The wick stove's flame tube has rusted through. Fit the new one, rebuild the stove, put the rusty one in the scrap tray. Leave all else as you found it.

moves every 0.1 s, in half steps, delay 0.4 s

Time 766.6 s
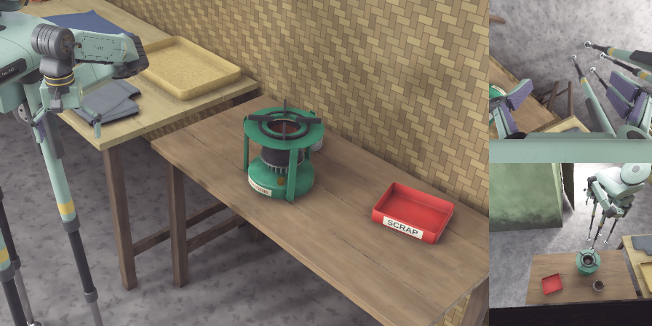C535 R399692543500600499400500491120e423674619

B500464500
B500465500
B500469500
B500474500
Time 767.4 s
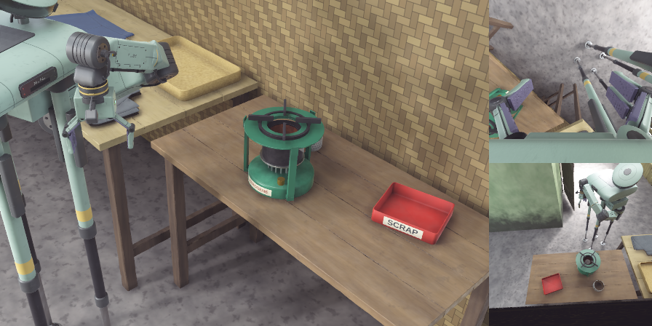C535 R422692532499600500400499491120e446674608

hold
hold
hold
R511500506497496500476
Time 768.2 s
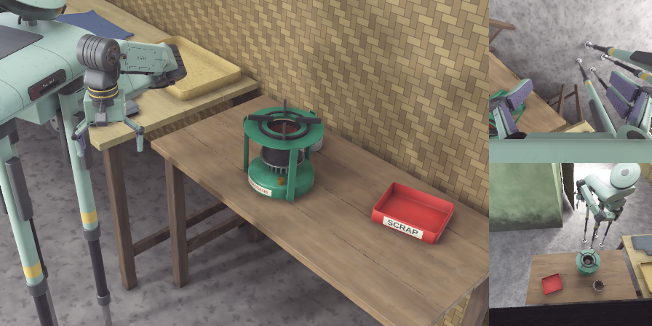C535 R426692530500600500400499491120e450674606

R587506546482472493500e513528583
R591506550482470490500e509532582
R589508552482470490500e503530582
R588508556484470490500e498528579
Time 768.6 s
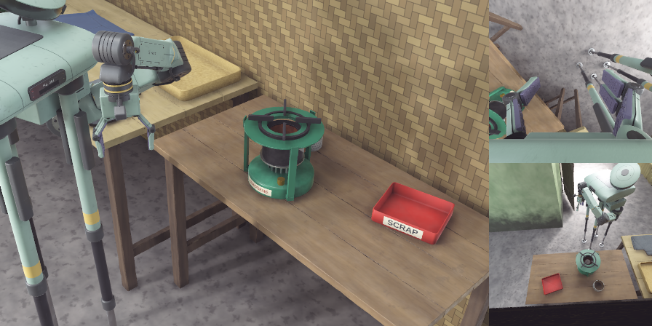C535 R434693534503600493402501481102e453676617

R588506559484468490500e493528578
R587506560484468490500e490528572
R585506562486470489500e488528569
R585508565487470487500e485528567
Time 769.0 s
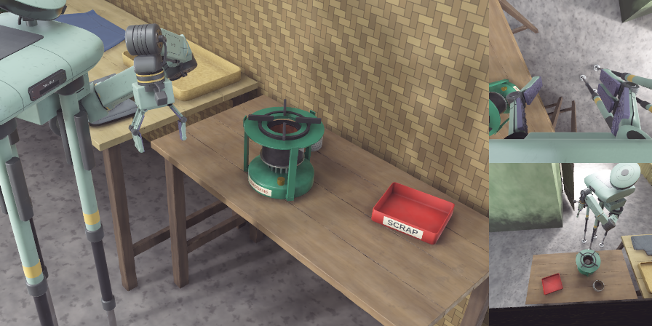C535 R455695546513597479409503458096e455683635

R585508567487470487500e482526561
R584506569487468487500e480526557
R580506567489470489500e482524550
R581506572490470487500e480524548
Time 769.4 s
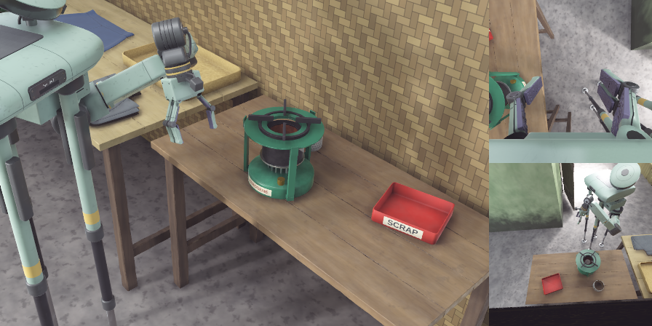C535 R475696559525593472422503437096e453689651

R578508575493470487500e479520544
R578508577493468487500e479522541
R574506576493470487500
R573506577494470489500
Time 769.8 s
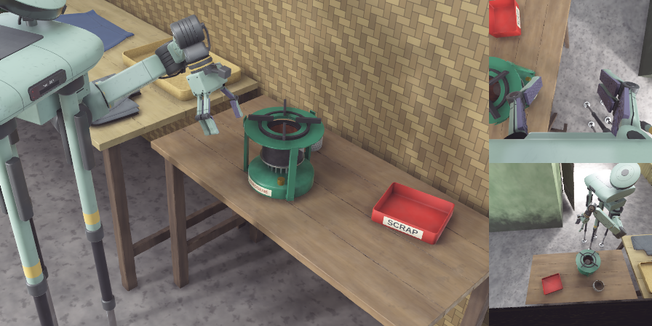C535 R493698574540587471439502421096e449695664

R571506582494470489500
R567508580496470487500e485516524
R568510582497470489500e487518521
R564518577497472489500e490520518
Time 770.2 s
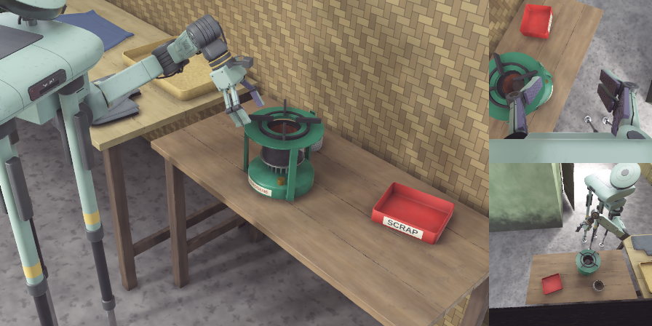C535 R510699591553581477459501409096e445699673

R556530569499476490500
R534540542499484493500
R517542520
R504532504501498499500
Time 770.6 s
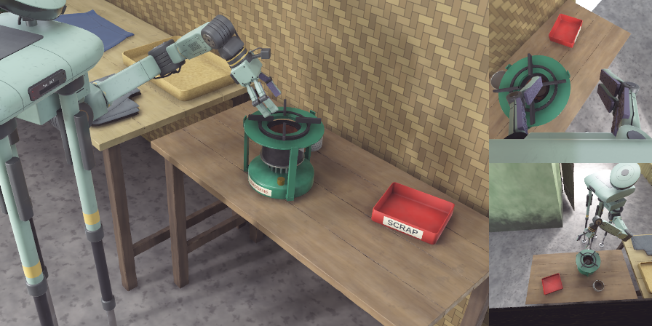C535 R526701609564576487481500402096e441703678

R500520500
hold
R499504499
hold
